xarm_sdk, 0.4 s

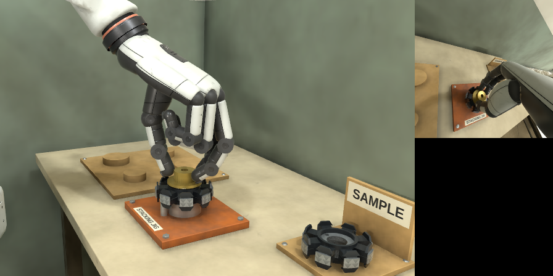R 436 194 85, -1 -1 -100, 95 -30 -1, 28, tips 21 41 176, 34 92 178, 9 90 178, -14 57 94, -30 56 84. Camera 374 -414 290, 15 95 -26, 99 -15 2
arm.set_servo_cartesian([435.9, 194.5, 85.0, -179.5, 0.9, 72.6])
arm.set_gripper_position(176)
arm.move_thumb(21.0, 41.4, 176.5)
arm.move_index(33.6, 91.7, 177.9)
arm.move_middle(8.5, 90.2, 178.3)
arm.move_ring(-14.1, 57.1, 93.6)
arm.move_little(-30.5, 55.6, 84.4)

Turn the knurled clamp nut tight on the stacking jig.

arm.set_servo_cartesian([435.6, 194.4, 84.3, -180.2, 0.3, 64.4])
arm.set_gripper_position(52)
arm.move_thumb(23.2, 67.0, 168.5)
arm.move_index(31.6, 79.2, 174.0)
arm.move_middle(8.5, 78.2, 172.7)
arm.move_ring(-14.1, 57.1, 89.6)
arm.move_little(-30.1, 55.6, 81.6)
